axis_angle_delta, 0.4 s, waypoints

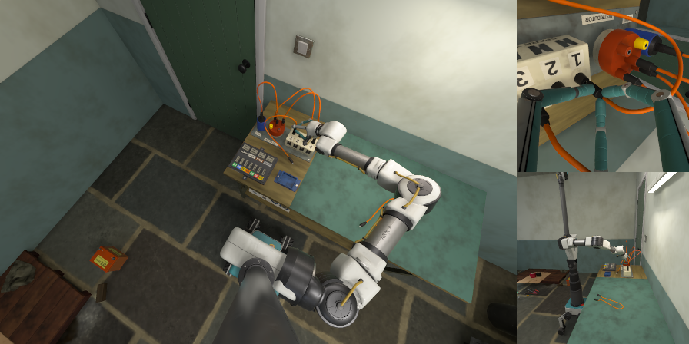R 686 139 141, 32 61 -72, 48 55 68, 11, tips 0 -20 199, 8 1 195, -8 1 195. Base. Camera 43 21 1068, 32 17 -93, 47 -88 0

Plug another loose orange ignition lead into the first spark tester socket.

position: -0.2 -0.4 -1.7; rotation: -0.30 0.95 -0.09 0.2; gripper: 1.2; thumb: 0.0 0.0 0.0; index: -1.7 -0.3 -0.6; middle: 1.6 -0.3 -0.6
base: 0.0 0.0 0.0
